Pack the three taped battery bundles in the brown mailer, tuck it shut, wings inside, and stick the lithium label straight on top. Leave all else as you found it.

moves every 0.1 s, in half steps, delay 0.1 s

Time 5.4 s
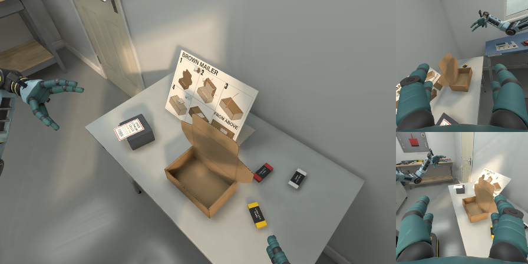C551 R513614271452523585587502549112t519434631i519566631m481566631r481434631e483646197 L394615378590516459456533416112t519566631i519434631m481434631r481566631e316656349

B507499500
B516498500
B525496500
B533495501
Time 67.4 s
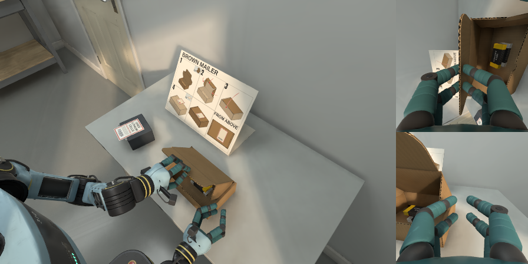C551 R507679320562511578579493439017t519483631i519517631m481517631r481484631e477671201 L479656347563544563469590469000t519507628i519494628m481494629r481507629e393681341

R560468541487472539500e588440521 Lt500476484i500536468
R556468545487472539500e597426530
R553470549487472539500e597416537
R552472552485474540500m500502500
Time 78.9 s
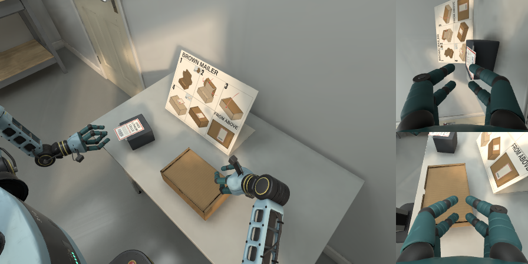C551 R512675349452567557577500564012t519486631i519514631m481514631r481486631e509649247 L393683405585510551491599495024t518520631i519480631m481480631r481520631e326604377

L506514503
L514528509
L525542516
L535548522t500495500i500505500m500505500r500496500
R499498498 L541536526
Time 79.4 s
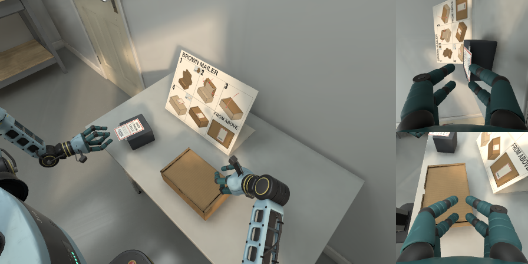C551 R512675349452567557577500564012t519486631i519514631m481514631r481486631e509649247 L395687406585510551491600495024t518520631i519480631m481480631r481520631e323609376

L540520524t500495500i500505500m500505500r500496500
L533508519t500495500i500505500m500505500r500496500
L522502511t500495500i500505500m500505500r500496500
L512500505t500495500i500505500m500505500r500496500
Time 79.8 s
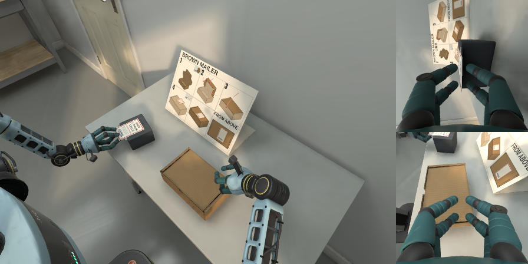C551 R511675349452567557577500564012t519486631i519514631m481514631r481486631e509649247 L401692411585510551491600495013t518514631i519485631m481486631r481516631e320619375

Lt500495500i500505500m500505500r500496500
L502498499t500495500i500505500m500505500r500496500
Lt500495500i500505500m500505500r500496500
Li500501500m500500499r500496500
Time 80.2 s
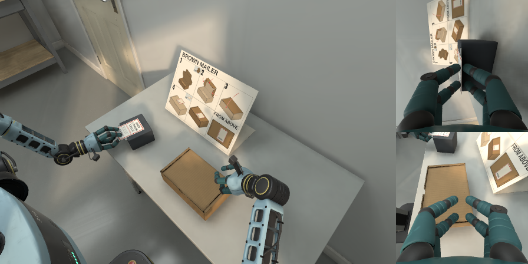C551 R511675349452567557577500564012t519486631i519514631m481514631r481486631e509649248 L403692412585510551491599495001t518508631i519490631m481491631r481511631e319620375

Lm500499500r500496501
L501496497r500496500
L498492496t500494497i500511495m500509496r500493496
L495484496t500482490i500529483m500528484r500476485
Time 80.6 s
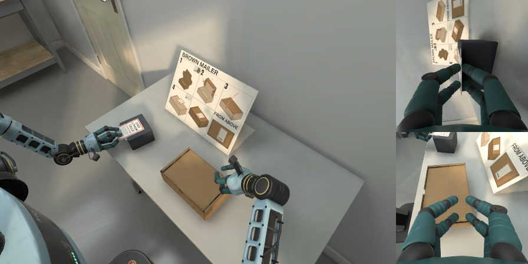C551 R511675349452567557577500564012t519486631i519514631m481514631r481486631e509649248 L403692412585510551491599495000t518506632i519490632m481490631r481507631e319620375

L492474493t500472480i500541467m500540468r500464469
L488460490t500469477i500544461m500541464r500462466
L488444490t500470477i500542462
L498432488500500500500t500471478
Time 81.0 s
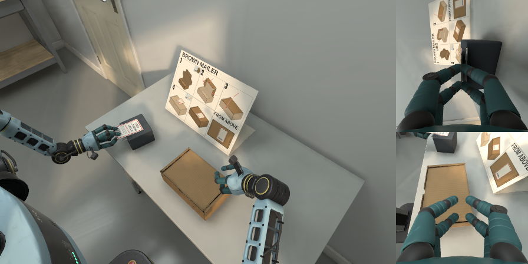C551 R512675349452567557577500564012t519486631i519514631m481514631r481486631e509649247 L402689411585511551491599495000t518503630i519494631m481494630r481504629e321614376

L519430485498498501500
L551440480497496504500
L584460471496494505500e503498501
L612478463495494507500e487552505
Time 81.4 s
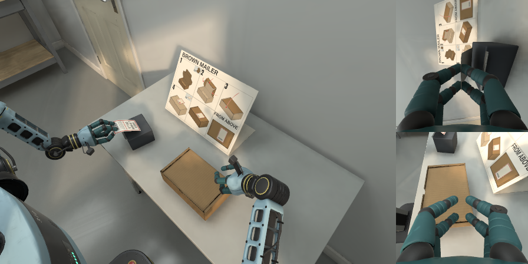C551 R512675349452567557577500564012t519486631i519514631m481514631r481486631e509649248 L404678409585512552490599493000t518503630i519494631m481494630r481504629e325602376

L629492457493492508500e468616503
L630496454494492510500e449692480
L622494453491492509500e458746450
L620490448493494508500e504752444
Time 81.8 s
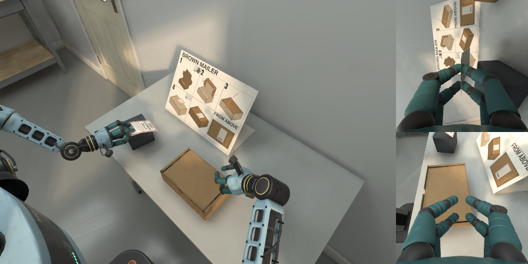C551 R512675349452567557577500564012t519486631i519514631m481514631r481486631e509649247 L425676403581518557486598490000t518503630i519494631m481494630r481504629e321618376

L625482433492496506500e563720460
L629480418490498507500
L624476405490498510500
L613474397490498512500
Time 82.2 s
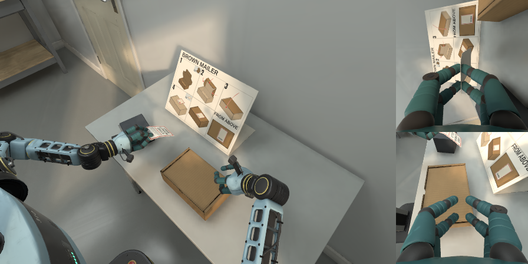C551 R511675349452567557577500564012t519486631i519514631m481514631r481486631e509649248 L444674395576524560482597485000t518503630i519494631m481494630r481504629e326656368

L603474391492496511500
L596478390492496511500e660580460
L592482388491494509500e660562451
L590490389491494509500e656544444
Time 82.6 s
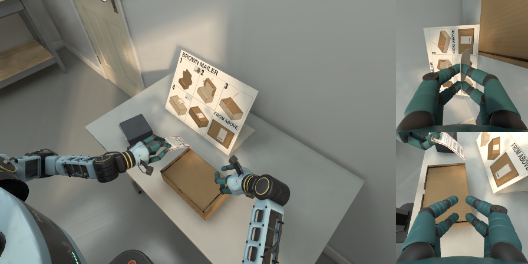C551 R512675349452567557577500564012t519486631i519514631m481514631r481486631e509649247 L462671378572531561477595479000t518503630i519494631m481494630r481504629e351676363

L588498388491492509500e647530436
L583504392494492510500
L575508399493494508500
L562510417495496507500
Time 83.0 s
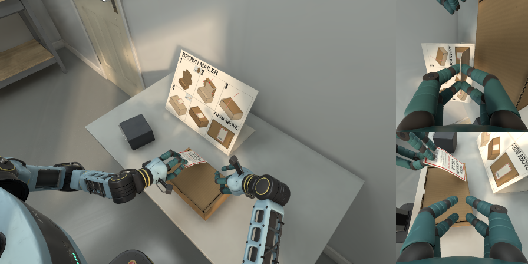C551 R512675349452567557577500564012t519486631i519514631m481514631r481486631e509649247 L477671360567538563473592473000t518503630i519494631m481494630r481504629e376682353

L540508443496498505500
L522504468
hold
L502500495
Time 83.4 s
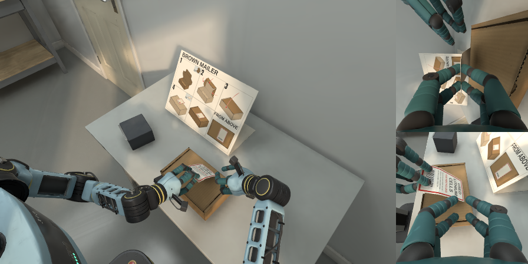C551 R512675349452567557577500564012t519486631i519514631m481514631r481486631e509649247 L486672349564542564470591471000t518503630i519494631m481494630r481504629e388682344

hold
Lt500472479i500542461
hold
hold
hold
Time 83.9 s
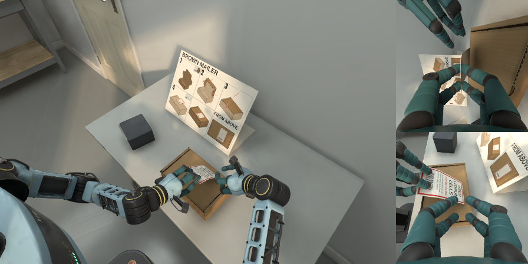C551 R512675349452567557577500564012t519486631i519514631m481514631r481486631e509649247 L486673348565542564470591470000t518503630i519494631m481494630r481504629e388682344

L496498502
L495498503
hold
hold
hold
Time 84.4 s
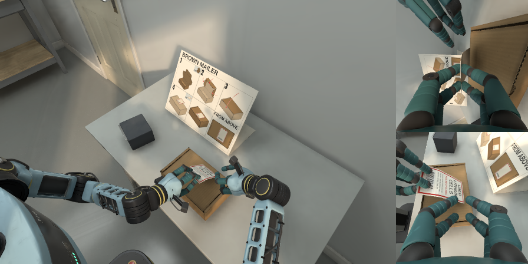C551 R512675349452567557577500564012t519486631i519514631m481514631r481486631e509649247 L486673349565542564470591470000t518503630i519494631m481494630r481504629e388682344

R493500504500498500500 L496510500500498500500
R487504509 L495522498
R467512524503492501500 L491538496
R448522539504490503500 L489548492
R440530545504488503500e486512542 L485548490e478508501
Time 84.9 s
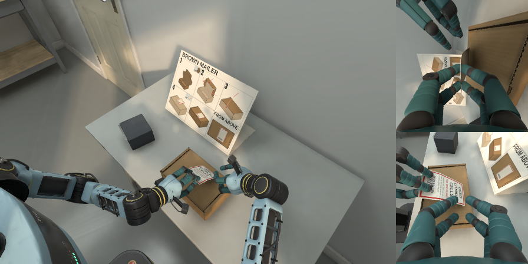C551 R510676350451567556576500565012t519486631i519514631m481514631r481486631e508650249 L485676349564542564470591470000t518503630i519494631m481494630r481504629e387683344

R443536542504488503500 L487542489t500478486i500535473m500533475r500469477e481506503
R459538526 L489528492t500492496i500514493m500513494r500488494
R477540512 Lt500501500i500499500m500499500r500501500
R489536501 Lt500503500i500497500m500497500r500503500
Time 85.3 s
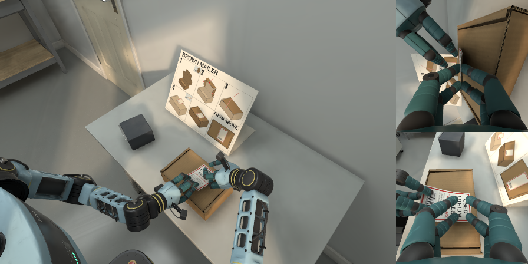C551 R501681357446565554571500571012t519486631i519514631m481514631r481486631e506652255 L484683347564542564470591470000t518503630i519493631m481494630r481504629e383684344

R495528498 Lt500505500i500495500m500495500r500505500
R496516497500500500500 Lt500519501i500483500m500482500r500519501
R497514499m500500501 Lt500535499i500473500m500471500r500535500
R497514499r500499501 Lt500540497i500473500m500472500r500542497
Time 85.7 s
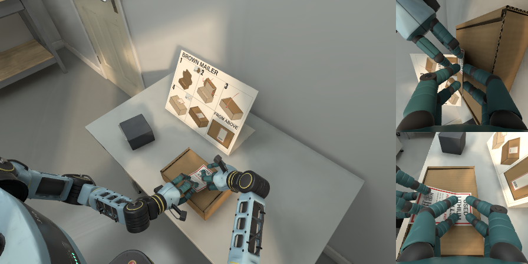C551 R500685357446564555571499571012t519486631i519514631m481515630r481486630e505654255 L483684347564542564470591470008t518511631i519487631m481488631r481511630e383684344

Lt500533495r500537495
Lt500528495m500491500r500528495
Rm500501502 Lr500524496
Rr500500501 L494514494t500520497i500498500r500523496
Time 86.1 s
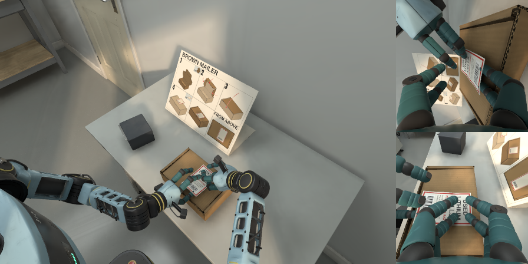C551 R500685357446564555571499571012t519486631i519514631m481513630r481485631e505654255 L484681348564542564471591470062t518540629i519462631m481461631r481540629e384683344

L495514496r500522497
Rm500503502 L496512497t501518499
Rm500504502 L496510497t501517499r500521498
Rr500501500 L496508497t501517500
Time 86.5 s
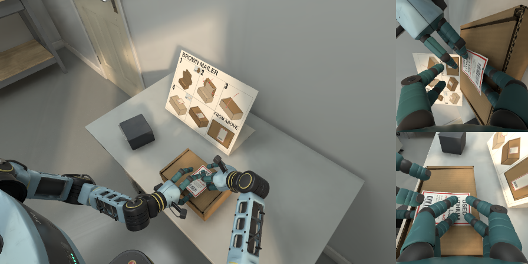C551 R500685357446564555571499571012t519486631i519514631m481512630r481485632e505654255 L484681347564541564471591470066t518542628i519460631m481460631r481542629e384683344

Rm500505502 L498508496t501515500r500520499
Rr500501500 L499508498r500519499
Rm500506502 L499506498t500507501i500502500m500502500r500508501
Rr500501500 L499506498t500494501i500508500m500508500r500491501
